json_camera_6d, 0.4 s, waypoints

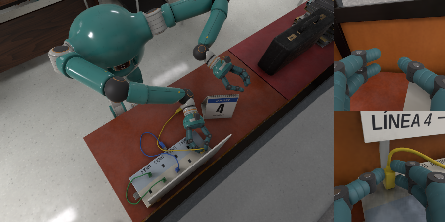R 142 152 798, 26 92 -30, -96 20 -20, 8, tips 0 -14 144, 12 9 145, -12 14 146. L 324 -108 834, 74 65 -17, -67 71 -22, 22, tips 0 20 145, 12 -19 146, -12 -19 147. Base. Camera 844, 2 -46 -89
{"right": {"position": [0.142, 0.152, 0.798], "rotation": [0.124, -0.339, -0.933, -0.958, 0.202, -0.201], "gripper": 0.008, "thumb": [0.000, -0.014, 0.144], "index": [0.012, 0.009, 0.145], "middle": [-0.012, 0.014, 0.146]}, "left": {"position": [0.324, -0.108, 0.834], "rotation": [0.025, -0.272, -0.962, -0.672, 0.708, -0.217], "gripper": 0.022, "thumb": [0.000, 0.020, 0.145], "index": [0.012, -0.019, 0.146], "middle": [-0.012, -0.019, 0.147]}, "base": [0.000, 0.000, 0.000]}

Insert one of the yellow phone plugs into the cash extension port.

{"right": {"position": [0.142, 0.153, 0.799], "rotation": [0.126, -0.336, -0.933, -0.958, 0.202, -0.203], "gripper": 0.024, "thumb": [0.000, -0.022, 0.146], "index": [0.012, 0.019, 0.147], "middle": [-0.012, 0.020, 0.146]}, "left": {"position": [0.324, -0.108, 0.834], "rotation": [0.025, -0.272, -0.962, -0.671, 0.708, -0.218], "gripper": 0.022, "thumb": [0.000, 0.021, 0.145], "index": [0.012, -0.019, 0.146], "middle": [-0.012, -0.020, 0.147]}, "base": [0.000, 0.000, 0.000]}
